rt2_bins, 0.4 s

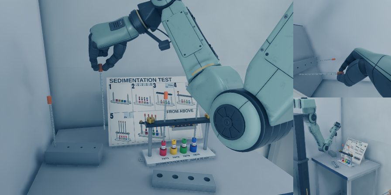R 648 187 326, 65 14 -75, -7 99 13, 1, tips 19 41 148, 22 67 150, 8 54 76, -14 48 69. Base. Camera 57 292 394, 88 -39 -27, -40 -92 2

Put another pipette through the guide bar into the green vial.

0 114 58 145 131 126 79 255 128 128 128 128 128 128 128 128 128 128 128 128 128 128 128
